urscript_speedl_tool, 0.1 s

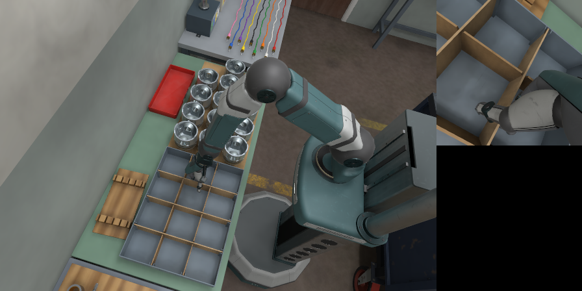R 60 1019 419, 43 87 -23, -80 49 34, 0, tips 53 41 119, 19 43 117, 5 43 114. Base. Camera 1069, 11 86 50, 99 -12 0

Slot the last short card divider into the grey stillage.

speedl(in_tool([-0.004, 0.000, 0.000, 0.00, 0.00, 0.00]), a=5)
rq_move(255)
set_thumb([0.000, 0.000, 0.000])
set_index([0.000, 0.000, 0.000])
set_middle([0.000, 0.000, 0.000])
set_base([0.000, 0.000, 0.00])
